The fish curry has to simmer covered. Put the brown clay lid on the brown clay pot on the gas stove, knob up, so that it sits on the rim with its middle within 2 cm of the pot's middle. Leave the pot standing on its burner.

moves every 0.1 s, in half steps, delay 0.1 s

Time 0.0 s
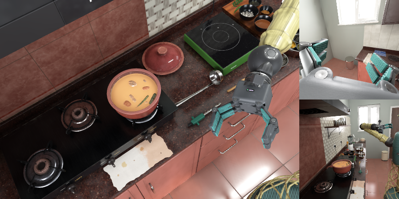C559 R536653306456507410417535543112e633648454

hold
R493500508
R483502518
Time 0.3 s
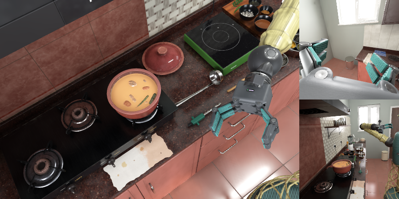C559 R536653307456507410417535543112e633648455

R469506536
R457510554
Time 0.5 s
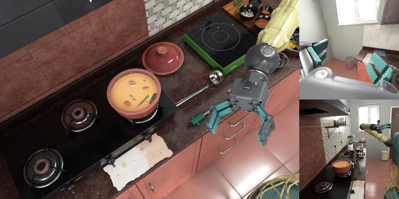C559 R532654311456507410417535543112e634649455

R446514571501504498500
R442518582505510496500
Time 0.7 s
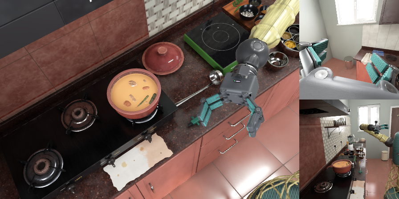C559 R525656321455508411418535545112e635650457

R441522588506516494500
R444526590507520492500
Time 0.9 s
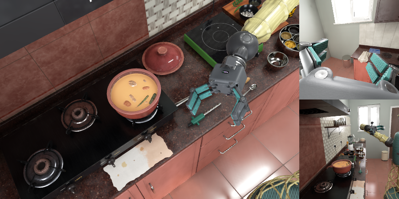C559 R520658329451510413421536549112e639649457

R446530591507522490500
R449532593510524490500e538470489
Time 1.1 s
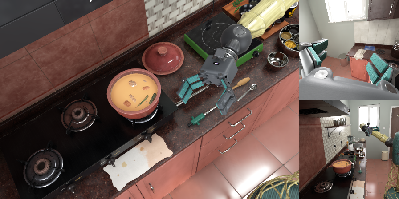C559 R514661339445514418426537556112e643647457

R454536593510524490500e537468486
R458540593510526490500e535464482
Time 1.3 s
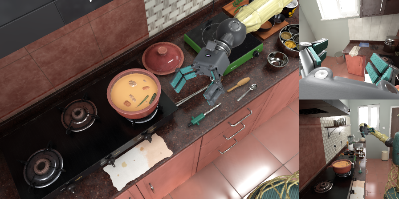C559 R509665350439519423432538563112e647645456

R463542594510528490500
R466544596510528490500
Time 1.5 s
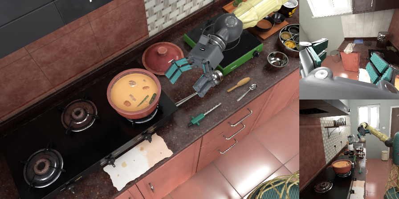C559 R505670360432524430440538571112e650642454

R469546595509528487500
R472550594511528488500
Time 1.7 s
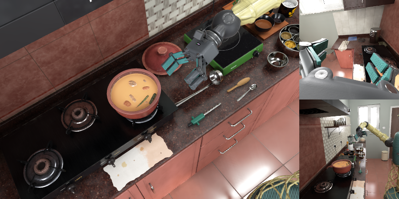C559 R501675371427529438449538577112e653638452

R476552594511528488500
R481554594511530488500
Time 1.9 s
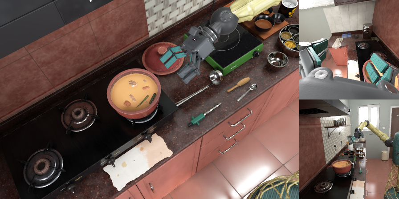C559 R499681382423534446459538583112e655634449

R483554595511530488500
R484556592511530488500
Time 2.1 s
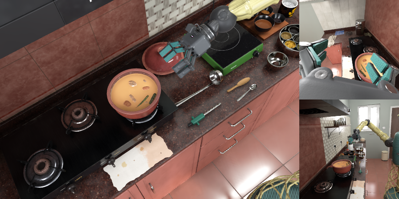C559 R497687392419539456470536588112e655629445

R487558591512530486500
R489560592512530486500
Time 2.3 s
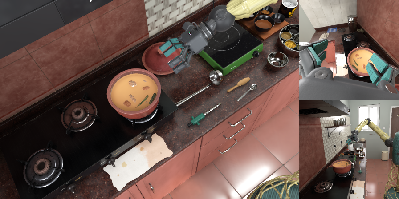C559 R495694403417545467481534592112e654625441

R493562592511530488500
R496566591511530488500
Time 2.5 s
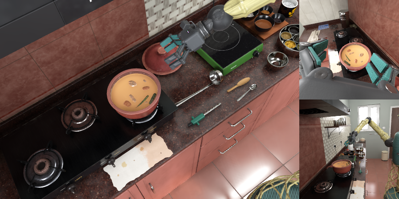C559 R494702416416550480495530595112e652622438

R497566589511530488500
R498566588511530488500
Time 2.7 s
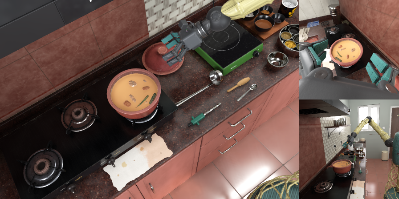C559 R494708423416554488504528596112e648619434

R501568587511530488500
R503570586511530488500
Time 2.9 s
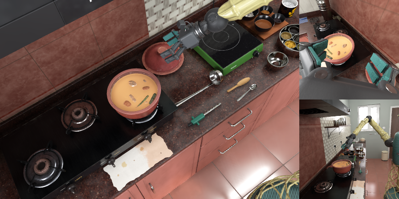C559 R494717435419558502518523596112e643617431

R504572584511528488500
R505574583511528488500e430492465
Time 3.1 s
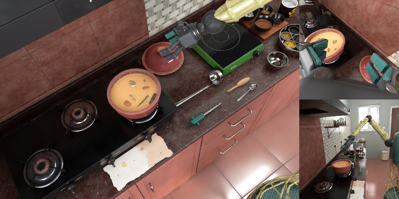C559 R495723443421561509526519595112e637617428

R508574582510528490500e425498466
R508576577510526490500
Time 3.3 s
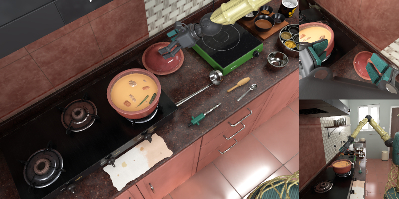C559 R496731452425564519536515592112e629617425

R509578575510524490500
R509580575508524489500
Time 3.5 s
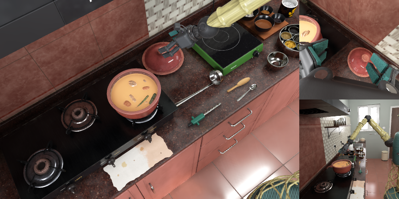C559 R497742463431566530547509588112e621619424

R509578567507524490500
R510572558508520493500
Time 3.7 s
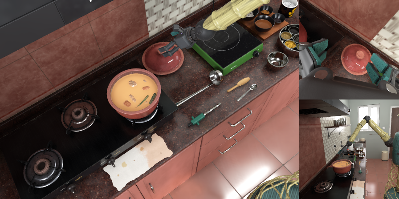C559 R498749469435568535552506585112e613622422

R507562545508516493500
R506554535506514494500
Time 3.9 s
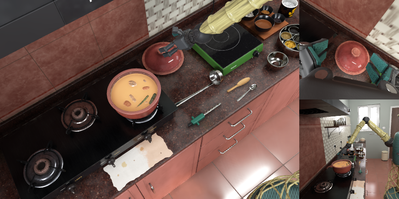C559 R499756474439568541557503582112e607625422

R502540522505510496500
R500526513504506497500e472516494
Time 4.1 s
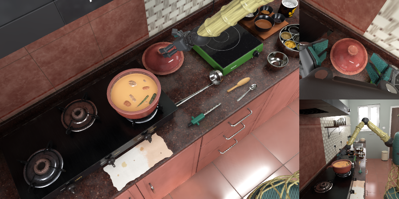C559 R499761477442569544561501580112e603628422

R502512505e483508493
R502504501
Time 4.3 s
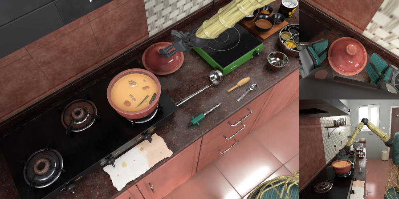C559 R499763478443568545562500579112e601629421

R501500498
hold
hold
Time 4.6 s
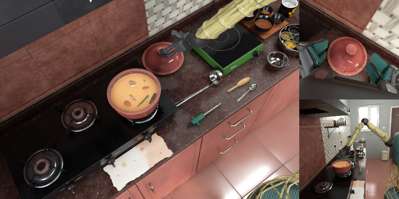C559 R499763478443568545562500579112e601629421

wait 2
R500498496
hold
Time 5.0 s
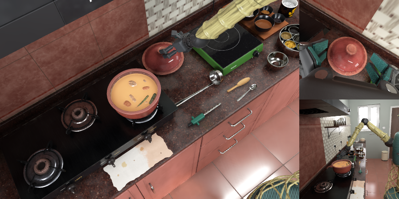C559 R499763478443568545562500579112e601629421

hold
R499500502
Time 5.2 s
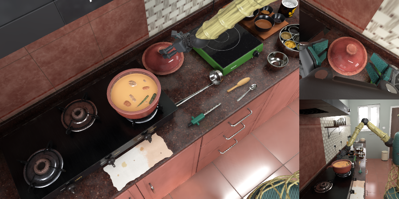C559 R499763478443568545562500579112e601629421

R495508509
R488522518
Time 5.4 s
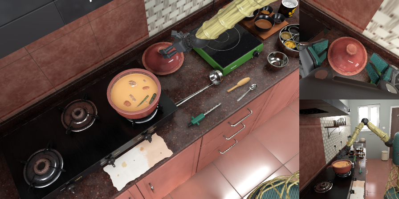C559 R499763478443568545562500579112e600630422

R479538534
R472550544
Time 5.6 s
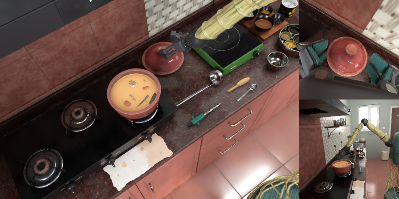C559 R497766481443568545562500579112e598634424

R471556546
R471552541499500502500
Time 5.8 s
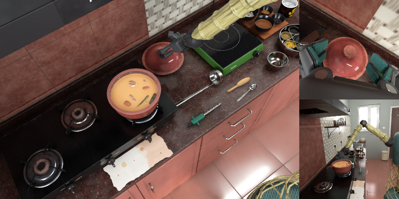C559 R494772486443569545562499579112e595641428

R476544532
R480534524e477540513
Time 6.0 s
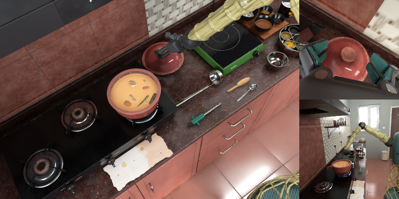C559 R491778491443569545562500579112e593647432

R485524515e481528506
R490514506e492518507
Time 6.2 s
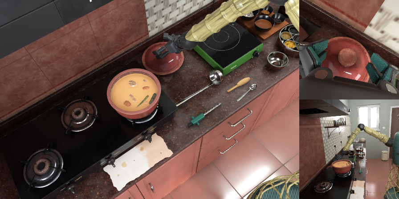C559 R488782493443569545562500579112e590650432

R496504503e497508505
Re501502503
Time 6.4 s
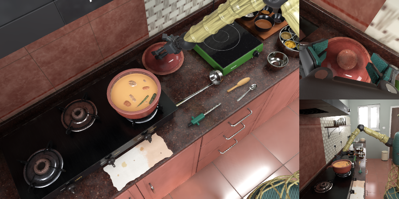C559 R487783494443569545562500579112e590651432

hold
hold
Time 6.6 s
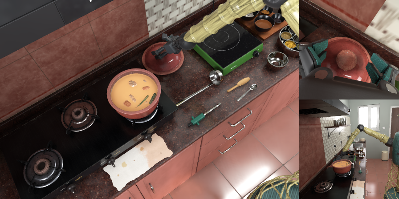C559 R488783494442568545562500579112e590651432

R501498498500502500460
R501498498500502500460
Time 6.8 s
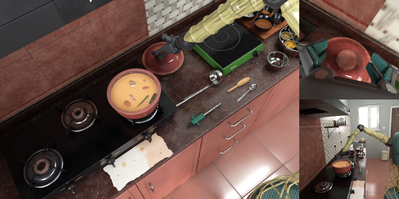C559 R488783494443568545562500578107e590651432

R499498497500500500460
R500500500500500500460
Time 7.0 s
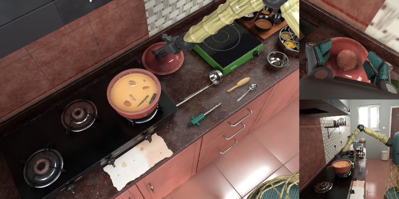C559 R487783494443568545562500578074e589651432

R500500500500500500460
R501498498500500500460
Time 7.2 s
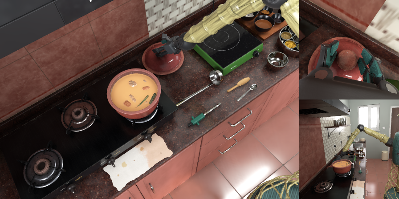C559 R487783494443569545562501578055e589651432

R501496498500500500490
R501482498500500500490
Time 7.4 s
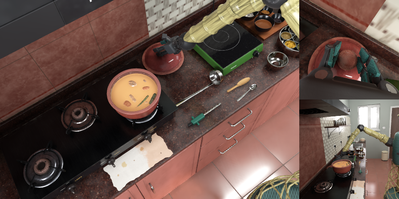C559 R487783494443569545562501578054e590651432

R503464495500500500490
R505434491
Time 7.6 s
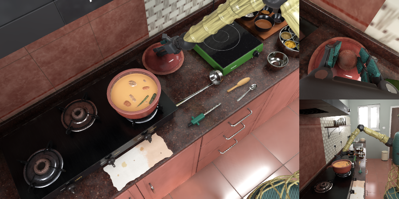C559 R488781494443569545562501578054e590649431

R505408487
R504390484502498501500
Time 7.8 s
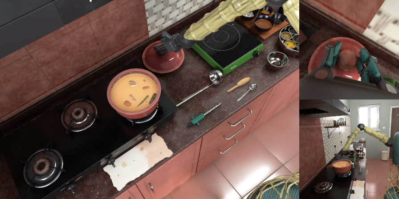C559 R488775493443569545562501578054e592642427

R502386483502496501500
R501384485500494500500
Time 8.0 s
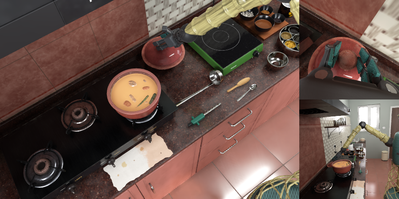C559 R489763492442569544561500579054e595635422

R497384480500492500500
R494384474502492501500
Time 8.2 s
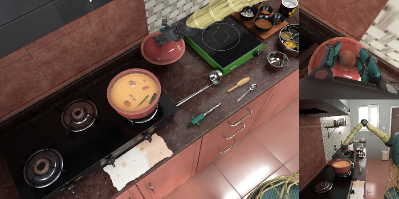C559 R489751490441569542559501581054e598627416

R490386467502492501500
R484392455502490501500
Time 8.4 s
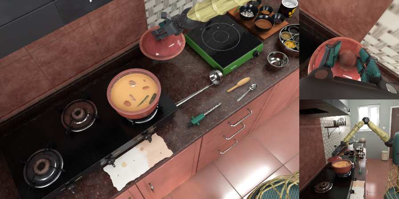C559 R488740487440569540556501583054e600621410

R478400445502490501500
R470414429502490501500
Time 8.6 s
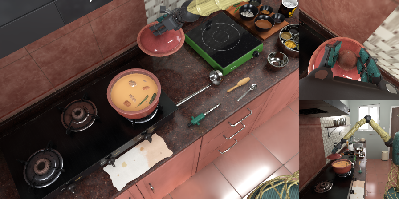C559 R485726481438569538552501585054e601616403

R465428417502490501500
R462446407502490501500e492474434
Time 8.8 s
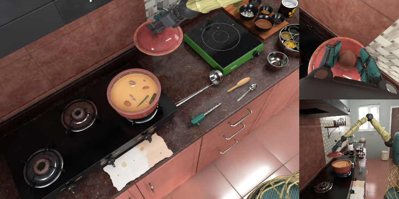C559 R482721474437569536550501587054e601612395

R460462401500490500500e490480438
R462476398500490500500e489486441
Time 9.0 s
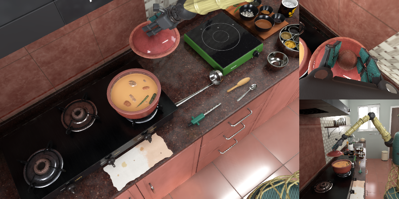C559 R478716464435568534547500588054e599610388

R463484400500492500500e487490445
R466490407500492500500
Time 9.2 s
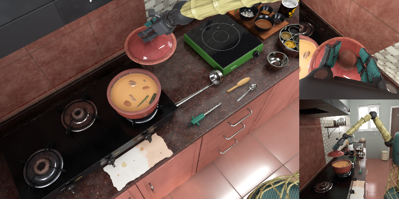C559 R473714453434568532544500590054e598609382

R471494416500492500500
R478496431500494500500
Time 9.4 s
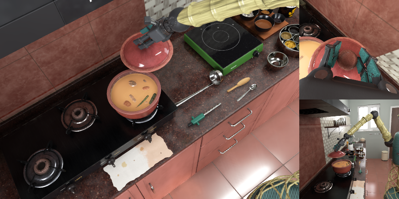C559 R470714443434569530541500591054e596608377

R484498446500496500500
R490498460
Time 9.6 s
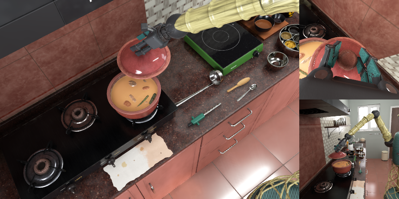C559 R467714437433569529540500592054e595608373

R495496477500498500500
R499494490
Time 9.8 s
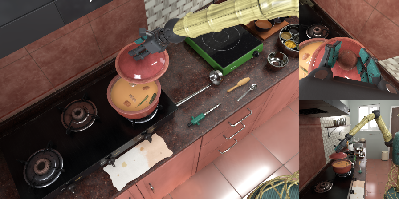C559 R466714433433569528539500592054e595608372

hold
hold
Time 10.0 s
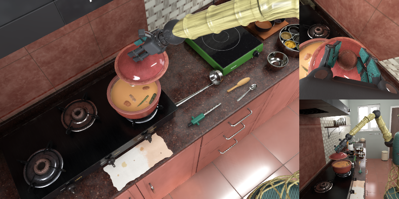C559 R466714432433569528538500592054e595608371

hold
R502494496
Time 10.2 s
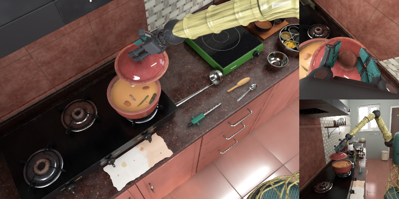C559 R466714432433569528538500592054e595608372

hold
R504494497
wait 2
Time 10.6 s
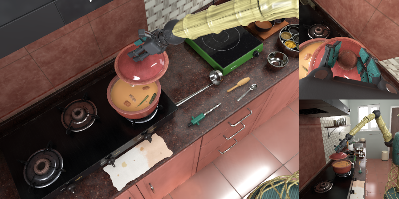C559 R466714432433569528538500592054e595608371

hold
R497494485500498500500
R490494467500496500500
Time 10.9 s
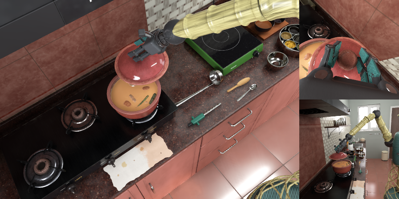C559 R466714432433569528538500592054e595608371

R483496448500494500500
R478500431500490500500
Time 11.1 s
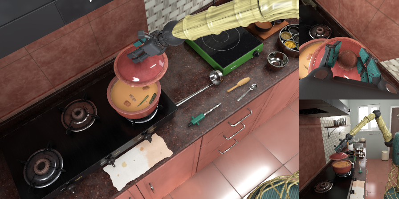C559 R464714428432569526537500593054e594608369

R474506422500488500500
R474510422500488500500
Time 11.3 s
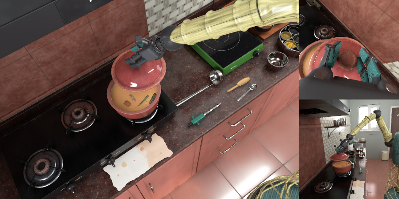C559 R461715420431569524533500595054e593608367

R477516433498490499500
R483520448498492499500
